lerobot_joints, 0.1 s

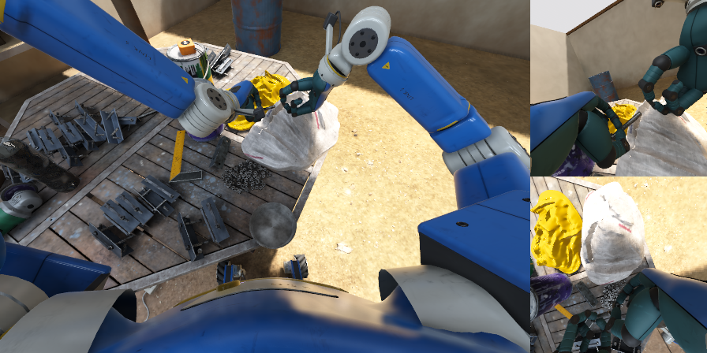R joints 49 52 -29 114 -96 88 -25, 538 -76 312, 16 89 -42, 8 -44 -90, 2, tips 18 34 106, 19 58 107, 6 44 67. L joints 124 44 -128 125 15 -46 161, 555 -20 280, 26 -44 -86, -95 2 -31, 0, tips 18 -37 106, 20 -53 109, 7 -46 62. Torso joints 420. Camera 122 -6 635, 53 -4 -85, -7 -100 0
{"right_j1.pos": 49.2, "right_j2.pos": 52.2, "right_j3.pos": -28.9, "right_j4.pos": 114.3, "right_j5.pos": -96.5, "right_j6.pos": 88.3, "right_j7.pos": -25.3, "right_grip.pos": 2, "right_thumb_x.pos": 17.7, "right_thumb_y.pos": 33.7, "right_thumb_z.pos": 106.2, "right_index_x.pos": 19.0, "right_index_y.pos": 58.0, "right_index_z.pos": 107.3, "right_middle_x.pos": 6.4, "right_middle_y.pos": 43.7, "right_middle_z.pos": 67.5, "left_j1.pos": 123.8, "left_j2.pos": 43.9, "left_j3.pos": -128.2, "left_j4.pos": 125.1, "left_j5.pos": 14.6, "left_j6.pos": -46.3, "left_j7.pos": 161.1, "left_grip.pos": 0, "left_thumb_x.pos": 18.1, "left_thumb_y.pos": -37.2, "left_thumb_z.pos": 106.2, "left_index_x.pos": 19.6, "left_index_y.pos": -53.3, "left_index_z.pos": 108.6, "left_middle_x.pos": 6.6, "left_middle_y.pos": -45.6, "left_middle_z.pos": 62.4, "t1.pos": 419.5}

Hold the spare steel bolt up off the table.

{"right_j1.pos": 49.5, "right_j2.pos": 51.9, "right_j3.pos": -29.7, "right_j4.pos": 115.5, "right_j5.pos": -98.2, "right_j6.pos": 88.2, "right_j7.pos": -22.7, "right_grip.pos": 0, "right_thumb_x.pos": 17.7, "right_thumb_y.pos": 35.0, "right_thumb_z.pos": 105.7, "right_index_x.pos": 19.3, "right_index_y.pos": 55.5, "right_index_z.pos": 106.2, "right_middle_x.pos": 6.4, "right_middle_y.pos": 43.7, "right_middle_z.pos": 67.4, "left_j1.pos": 123.8, "left_j2.pos": 43.9, "left_j3.pos": -128.2, "left_j4.pos": 125.1, "left_j5.pos": 14.6, "left_j6.pos": -46.3, "left_j7.pos": 161.1, "left_grip.pos": 0, "left_thumb_x.pos": 19.3, "left_thumb_y.pos": -42.4, "left_thumb_z.pos": 104.1, "left_index_x.pos": 20.2, "left_index_y.pos": -48.3, "left_index_z.pos": 105.5, "left_middle_x.pos": 6.6, "left_middle_y.pos": -45.7, "left_middle_z.pos": 62.3, "t1.pos": 419.6}
